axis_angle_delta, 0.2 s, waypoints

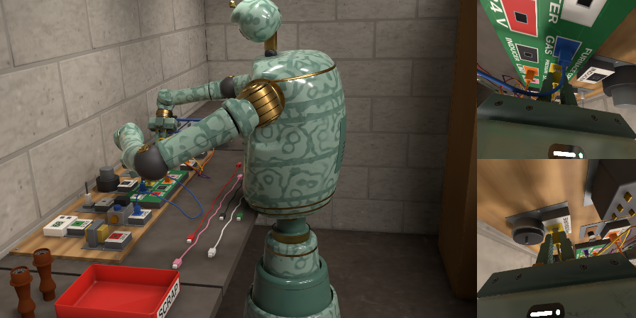R 569 -343 65, 1 57 -82, -100 2 0, 15. L 484 7 66, 1 -57 -82, 100 -1 1, 15. Base. Camera -165 1532 641, 20 -93 -31, -98 -20 -4

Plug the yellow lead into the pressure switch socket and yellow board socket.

right position: 0.0 0.2 -0.4; gripper: 0.0
left position: 0.0 -0.3 -0.3; rotation: -0.04 -0.55 0.83 0.1; gripper: 0.0
base: 0.0 0.0 0.0
